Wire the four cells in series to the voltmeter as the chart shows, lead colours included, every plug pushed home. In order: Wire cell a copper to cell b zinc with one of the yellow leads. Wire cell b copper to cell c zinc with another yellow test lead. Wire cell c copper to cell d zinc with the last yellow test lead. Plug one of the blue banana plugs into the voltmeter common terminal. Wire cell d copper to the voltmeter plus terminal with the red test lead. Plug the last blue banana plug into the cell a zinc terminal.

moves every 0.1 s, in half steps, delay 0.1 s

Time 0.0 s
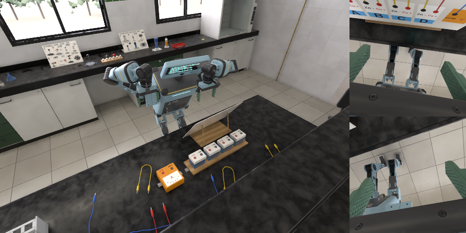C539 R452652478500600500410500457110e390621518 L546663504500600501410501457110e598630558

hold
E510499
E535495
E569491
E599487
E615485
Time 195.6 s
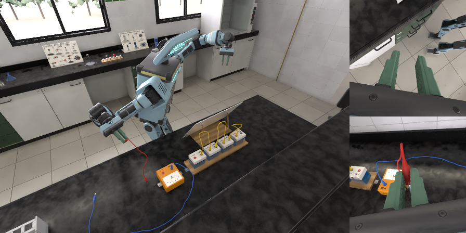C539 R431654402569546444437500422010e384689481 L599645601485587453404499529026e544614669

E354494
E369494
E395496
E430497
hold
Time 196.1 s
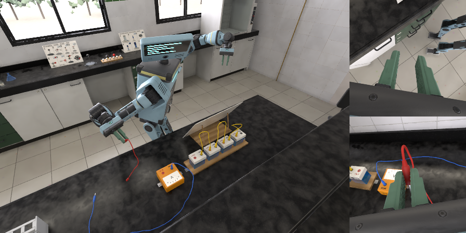C539 R431654402569546444437500422010e384689481 L599645601485587453404499529026e544614669

hold
hold
hold
hold
hold
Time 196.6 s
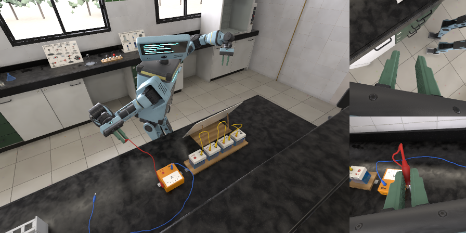C539 R431654402569546444437500422010e384689481 L599645601485587453404499529026e544614669

hold
hold
hold
hold
hold
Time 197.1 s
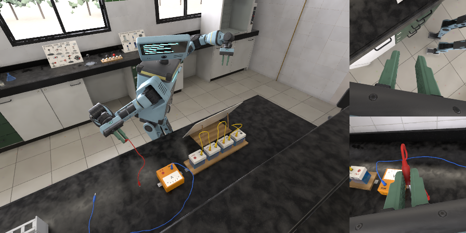C539 R431654402569546444437500422010e384689481 L599645601485587453404499529026e544614669

hold
hold
hold
hold
hold
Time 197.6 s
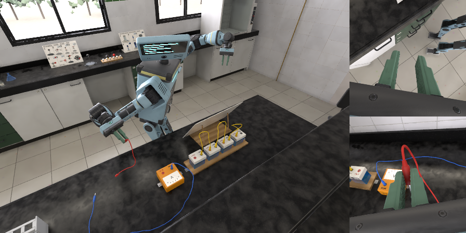C539 R431654402569546444437500422010e384689481 L599645601485587453404499529026e544614669

hold
hold
hold
hold
hold
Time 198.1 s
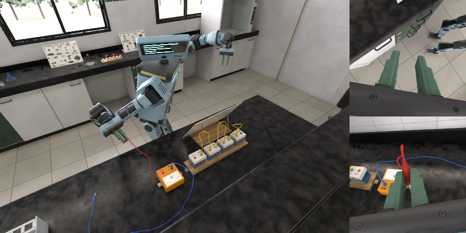C539 R431654402569546444437500422010e384689481 L599645601485587453404499529026e544614669

hold
hold
hold
hold
hold
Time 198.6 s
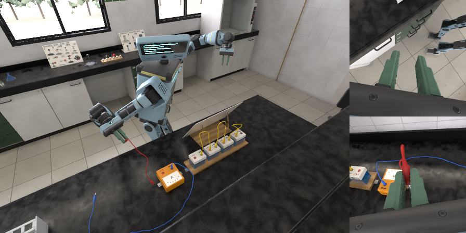C539 R431654402569546444437500422010e384689481 L599645601485587453404499529026e544614669

R488536523
R473574548
R466590561
R466594563
R466598563502498502500
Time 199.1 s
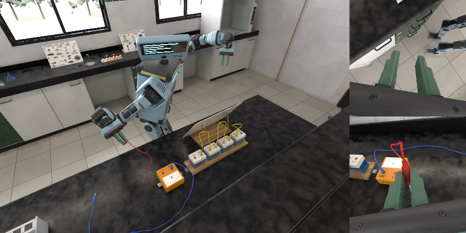C539 R424672414569546444437500422010e391702498 L599645601485587453404499529026e544614669

R468594559502496504500
R478568538498482516500
R487540511496466526500
R492530483495458532500
R493534465493456531500e461462446
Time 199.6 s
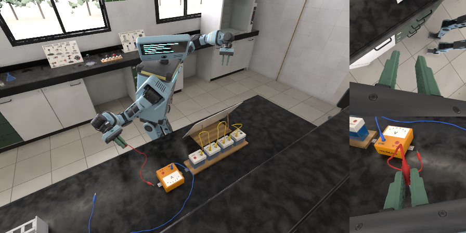C539 R418689420572558461461487409010e393704504 L599645601485587453404499529026e544614669

R492536459491456529500e461456448
R490538459489458529500e469462451
R488542461487458529500e473460447
R486544460487456529500e473454451
R484544462487456527500e477454450
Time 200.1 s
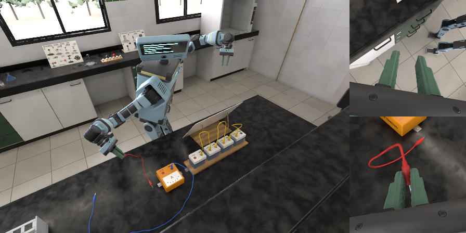C539 R416699410568571482502474404010e384692490 L599644601485587453404499529026e544614669

R481548464489456527500
R481548466489456527500
R479546468489456527500
R476546474491454527500
R476544476493454527500
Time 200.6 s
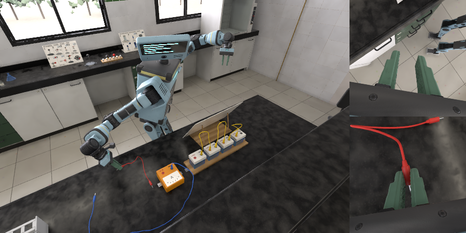C539 R410712401553585501548471417010e383684475 L599645601485587453404499529026e544614669

R478542480493454527500
R480540482493456527500
R479538486495456528500
R479534488497454528500
R481528490499454530500
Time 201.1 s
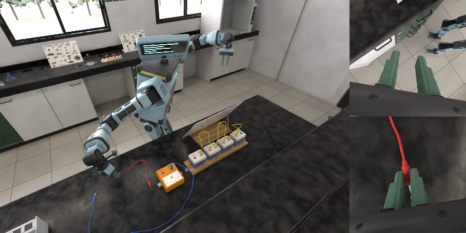C539 R404723396523596516586487450010e384677465 L599645601485587453404499529026e544614669

R484526494501458528500e507484473
R490540497502470520500e510502483
R496552500501484512500e511518495
R498536500499494506500e506514501
hold
